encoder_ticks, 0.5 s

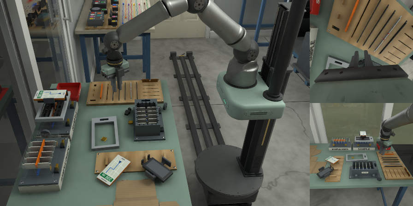R joints -13 42 -2 76 2 62 65, 644 125 935, -1 0 -100, -82 -57 0, 17. Torso joints 488. Base. Camera 571 1276 1674, -7 -81 -58, -100 8 1
1899,2527,2021,2914,2071,2755,2792,17,488,0,0,2048

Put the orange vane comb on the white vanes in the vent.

1942,2671,1935,2689,2149,2837,3067,17,488,0,0,2048
